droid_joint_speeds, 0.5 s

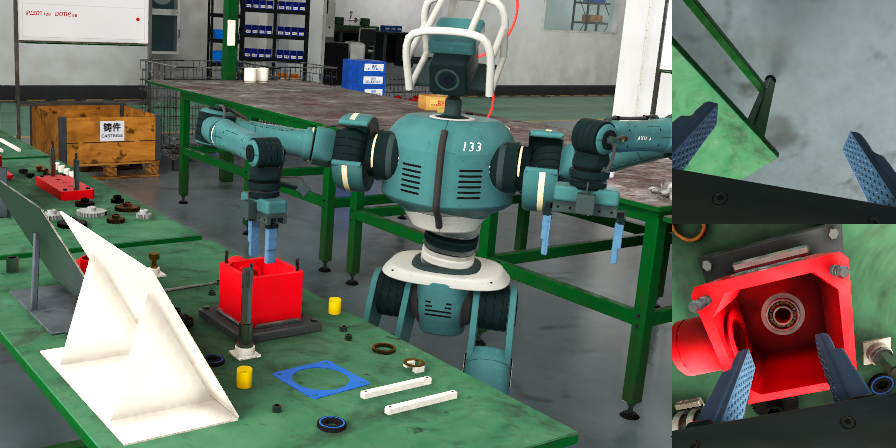R joints 116 72 -113 120 -82 88 -94, 377 -316 153, 0 1 -100, 64 77 1, 54. L joints 134 58 -123 103 113 -91 39, 431 307 247, 0 -1 -100, 1 100 -1, 110. Torso joints 352. Base. Camera 2106 300 654, -94 -25 -23, -27 96 6

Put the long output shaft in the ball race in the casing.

[0.04, -0.42, 0.16, -0.60, 0.22, 0.17, -0.59, 0.50, 0.00, 0.00, 0.00, 0.00, 0.00, 0.00, 0.00, 0.00, 0.001, 0.000, 0.000, 0.000]
